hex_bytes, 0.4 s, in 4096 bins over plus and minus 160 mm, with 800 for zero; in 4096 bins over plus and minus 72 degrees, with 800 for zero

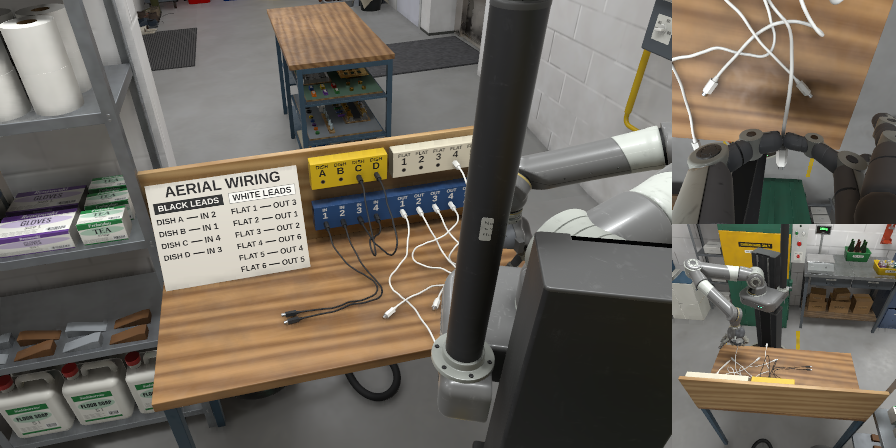R 358 838 905, 5 100 1, 96 -5 28, 0, tips 0 -14 158, 30 116 164, 0 9 160, -30 116 164. Base. Camera 944, -3 59 80, 100 4 0

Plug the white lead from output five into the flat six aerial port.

8CD89D4BE79984A452FFF800800800800800800800800800800800800800800800
